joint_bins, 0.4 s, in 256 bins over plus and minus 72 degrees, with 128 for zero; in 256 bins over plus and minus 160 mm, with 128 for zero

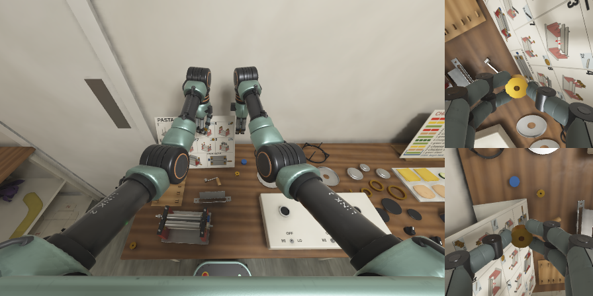R joints 63 -16 46 -8 -111 -165, 661 -79 283, -1 0 -100, -100 5 1, 15, tips 0 -16 145, 12 15 146, -12 18 147. L joints 62 -17 48 -8 -111 165, 660 81 283, 0 0 -100, 89 -46 0, 14, tips 0 16 145, 12 -17 146, -12 -15 146. Torso joints 859. Base. Head 0 49. Camera 134 0 757, 65 0 -76, 0 -100 0

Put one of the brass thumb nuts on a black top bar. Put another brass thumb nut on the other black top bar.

126 127 133 127 126 128 1 128 128 128 128 128 128 128 128 128 126 128 134 127 125 127 1 128 128 128 128 128 128 128 128 128 128 102 144 127 128 128
